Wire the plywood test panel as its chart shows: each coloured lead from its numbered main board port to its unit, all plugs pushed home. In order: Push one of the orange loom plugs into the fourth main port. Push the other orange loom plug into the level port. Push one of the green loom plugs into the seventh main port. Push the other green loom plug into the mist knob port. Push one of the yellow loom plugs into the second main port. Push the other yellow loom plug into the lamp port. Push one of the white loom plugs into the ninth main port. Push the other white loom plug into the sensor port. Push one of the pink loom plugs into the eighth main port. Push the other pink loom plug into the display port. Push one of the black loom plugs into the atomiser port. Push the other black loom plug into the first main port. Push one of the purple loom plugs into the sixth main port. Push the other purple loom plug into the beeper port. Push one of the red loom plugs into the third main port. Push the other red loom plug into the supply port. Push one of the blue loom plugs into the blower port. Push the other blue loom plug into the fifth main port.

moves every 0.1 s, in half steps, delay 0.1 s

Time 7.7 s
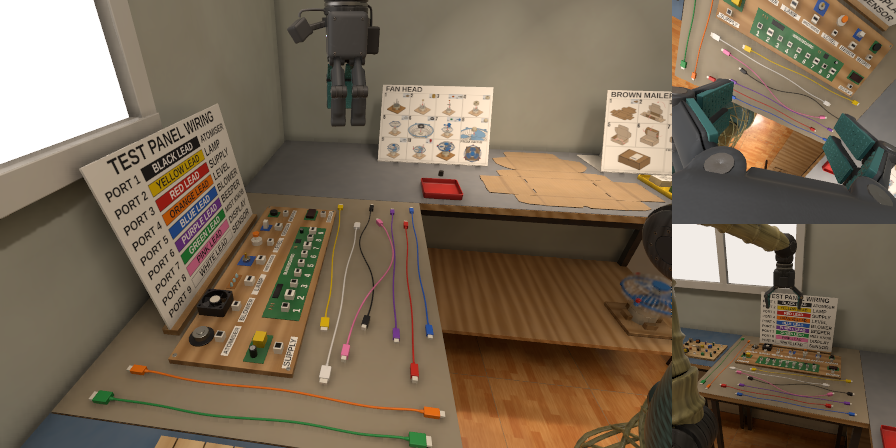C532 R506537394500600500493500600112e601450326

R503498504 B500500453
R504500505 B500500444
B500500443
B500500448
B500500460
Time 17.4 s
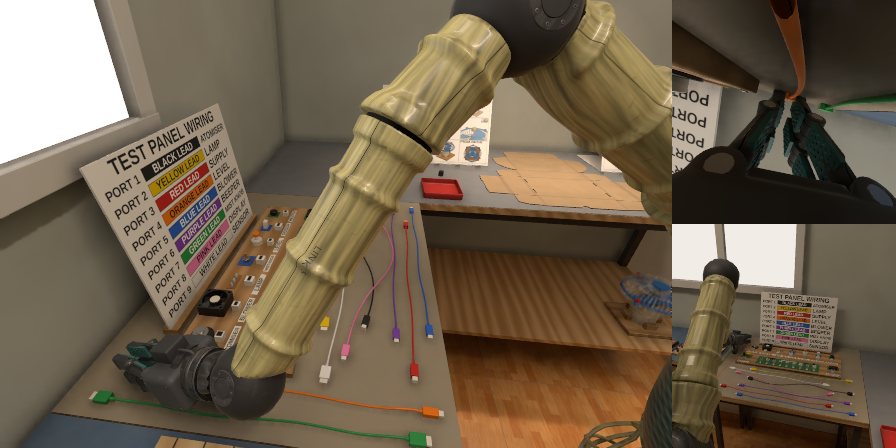C532 R427614332414536536462500408011e545502347

hold
R502502501
R506484501e508488506
R512460499e520468508
R517432498e533450506
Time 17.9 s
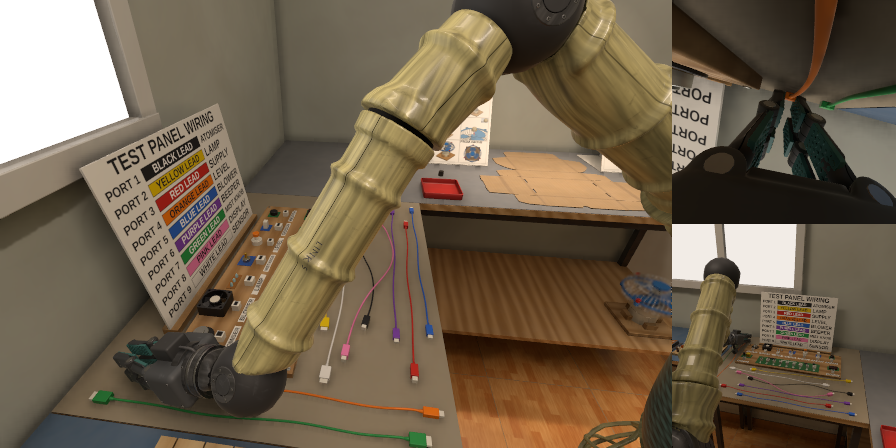C532 R428612332414536536462500408011e546501347

R524418497e543440505
R536412496495506502500e552432505
R548412498487514502500e557432508
R557432499479522505500e549444510
R564456500471530507500e536460512
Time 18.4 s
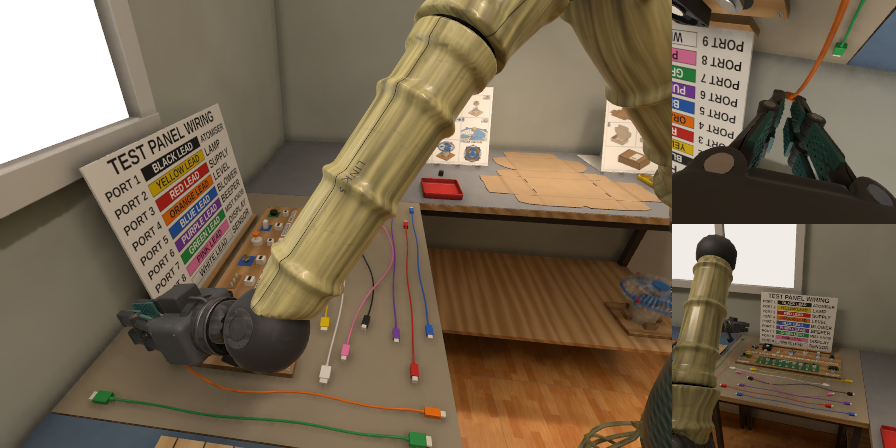C532 R437589332416537539456493411011e559485349

R569476502465538511500e528470515
R580486504460542511500e527474517
R586488505460544511500e529474522
R587488503459546510500e528474528
R587488503458546512500e529474531
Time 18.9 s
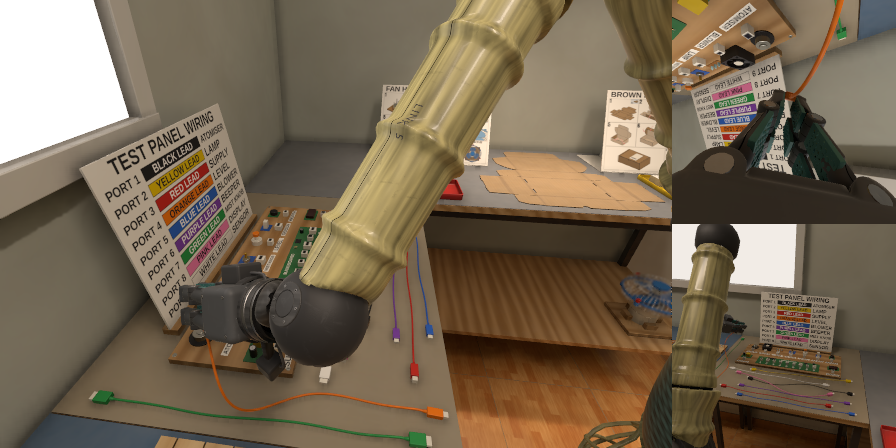C532 R459584332428546552431461439011e568475355

R588488505458546512500e531474536
R588490505457546509500e533476540
R588490505457546509500e535478545
R588490508459546510500e537478554
R585492515458546512500e538480561
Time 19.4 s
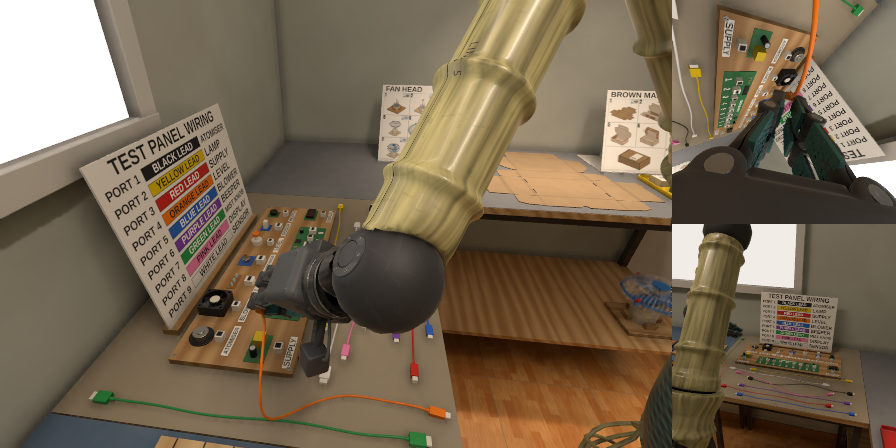C532 R483580334446562557422438492011e577468365

R575500537456546511500
R560510557457546509500
R540518573457546509500e531506604
R524522583456544511500e528518614
R517526588458544512500e531524616
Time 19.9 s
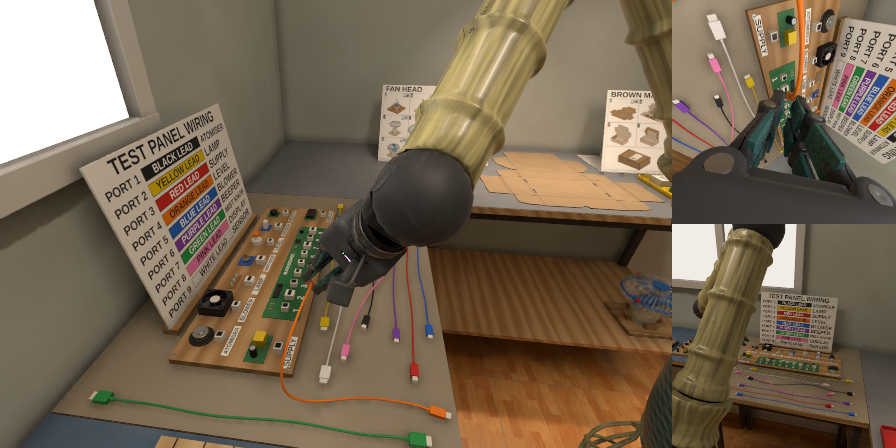C532 R499582348461579548437439548011e588465386

R515524587459544510500e535530613
R512524585459544510500e541534615
R512524585458544512500e546538615
R510528584458544512500e549544612
R504530582459544513500e549550605
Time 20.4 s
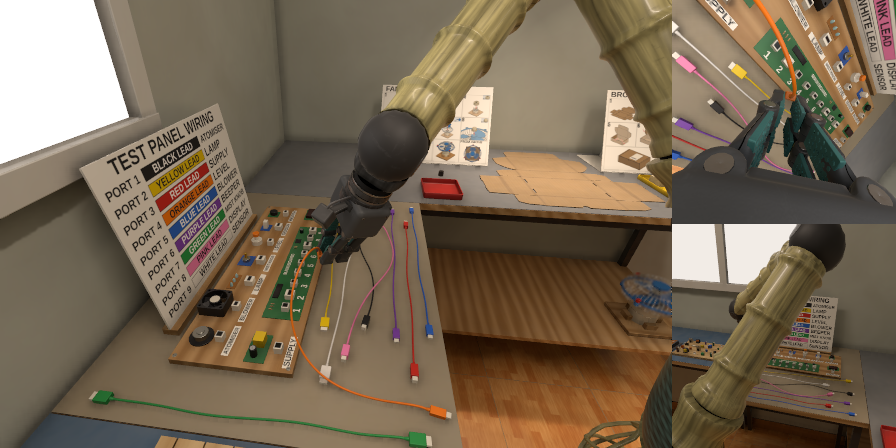C532 R502589372468591527472463589011e598473418

R489538569462540512500
R472542553463536510500
R460544533469532508500
R458542521477526506500
R463534510486516504500e473530513
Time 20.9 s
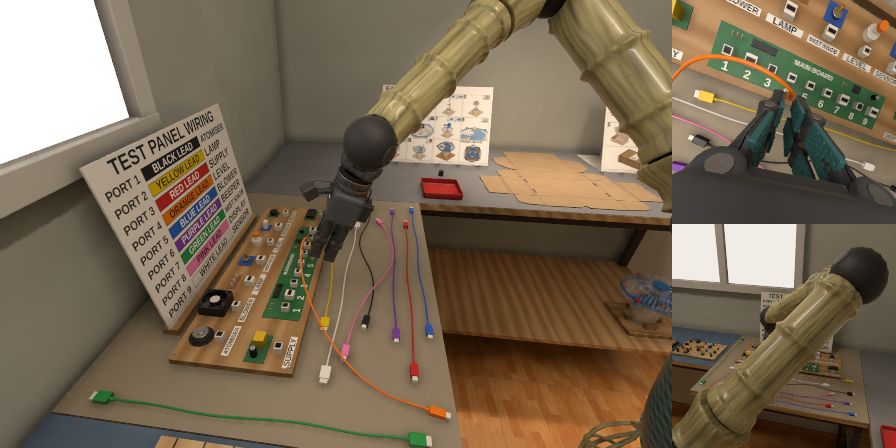C532 R496600387466594507507495600011e604487440

R471526503494508503500
R481516501
R488508496
R495504497
R498504499
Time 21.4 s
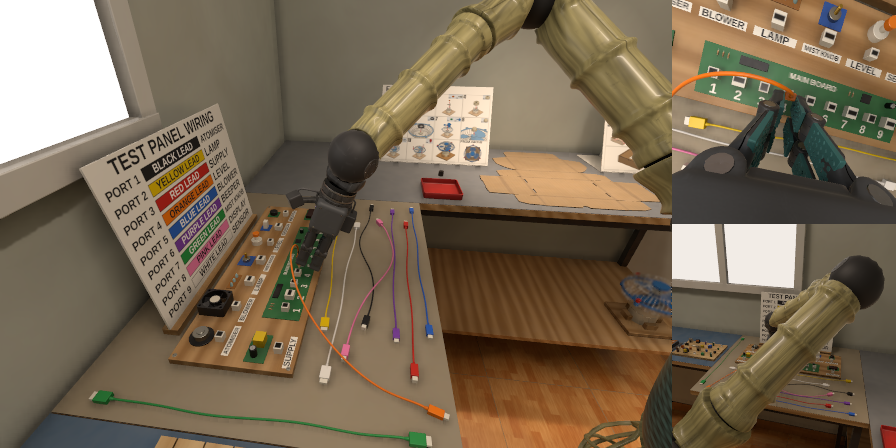C532 R490605388465593505513500599011e598492441

hold
hold
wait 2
R496504503
R494510503
R495512502
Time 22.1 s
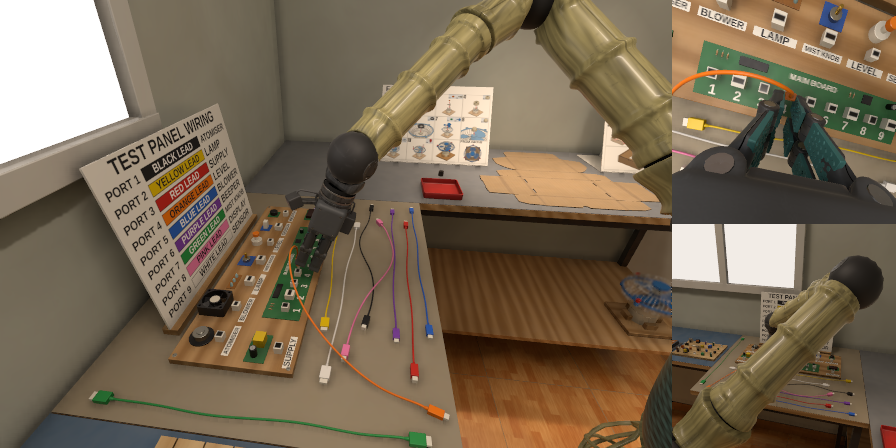C532 R489606388465593505513500599011e597492440

R497510501
R500510500
R501514498
R501520498
R501522498e491512504
